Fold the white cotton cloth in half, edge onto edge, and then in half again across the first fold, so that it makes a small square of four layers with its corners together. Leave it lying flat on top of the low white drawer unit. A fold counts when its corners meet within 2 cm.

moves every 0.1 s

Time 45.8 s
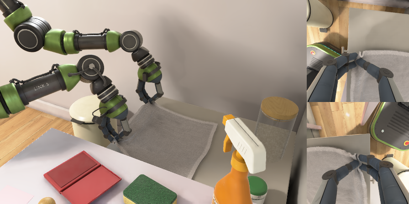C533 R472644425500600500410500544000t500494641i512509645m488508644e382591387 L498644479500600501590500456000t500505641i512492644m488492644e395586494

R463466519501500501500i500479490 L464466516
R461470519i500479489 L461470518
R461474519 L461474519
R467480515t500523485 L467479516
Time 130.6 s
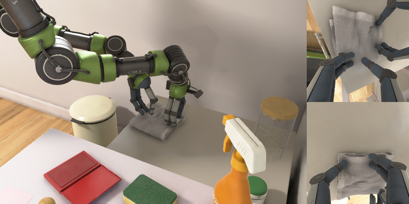C533 R521649456492598483456481412050t500466645i512534646m488533646e439574418 L496640457525594478571467438016t500517646i512484647m488484646e387571492

L499507500
L499512500
Rt500499501 L499515500
L499515500
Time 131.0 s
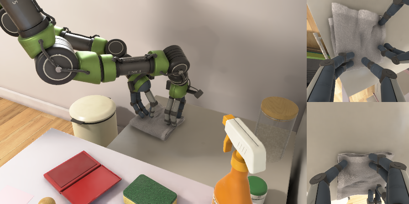C533 R521649456492598483456481412050t500466645i512534646m488533646e439574418 L496644457525595478571467438016t500517646i512484647m488484646e388571492

L499514500
L498511500
L495508499
L493505498
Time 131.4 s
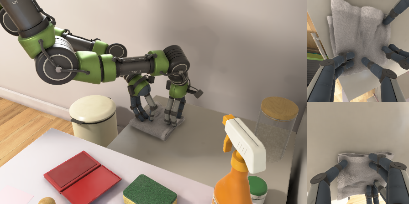C533 R521649456492598483456481412050t500466646i512534646m488533646e439574418 L495648457525594478571467438016t500517646i512484647m488484646e389570491

Rt500498500 L491502497
L490500496
L490499496m500500501
L491497497
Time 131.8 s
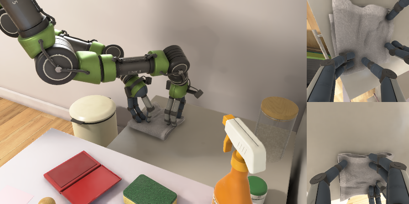C533 R521649456492598483456481412050t500466645i512534646m488533646e439574418 L493648456525594478571467438015t500517646i512485646m488485646e386571491

L492494498i500499500
L495490499
L496486500m500499500
L497483500
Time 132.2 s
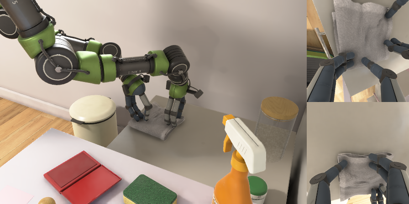C533 R521649456492598483456481412050t500466645i512534646m488533646e439574418 L491645456525594478571467438016t500517646i512484646m488484647e383572491

L498480501
L498481501
L499484501
Rt500498500 L498490501
